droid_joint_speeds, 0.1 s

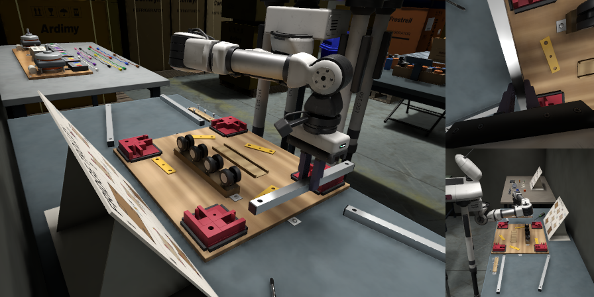R joints 22 100 -84 116 -79 91 -71, 592 260 82, 0 0 -100, -27 -96 0, 19. Torso joints 559. Base. Camera 1132 445 420, -71 -55 -45, -63 78 5

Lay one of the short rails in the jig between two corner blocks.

[0.35, -0.08, -0.07, 0.13, -0.10, -0.04, -0.24, 1.00, 0.000, 0.000, 0.000, 0.00]
